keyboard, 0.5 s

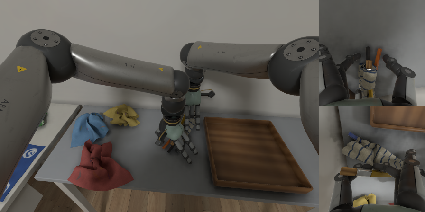R 131 497 512, 0 100 -1, 8 -1 -100, 0, tips 0 -8 129, 23 86 142, 0 9 131, -23 82 143. L 41 535 373, -1 100 0, -81 -1 58, 52, tips 0 36 145, 23 -101 131, 0 -34 146, -23 -102 129. Base. Camera 553, 0 66 76, 100 0 0

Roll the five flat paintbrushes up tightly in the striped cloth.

L> x1 thumb 0 -1 0
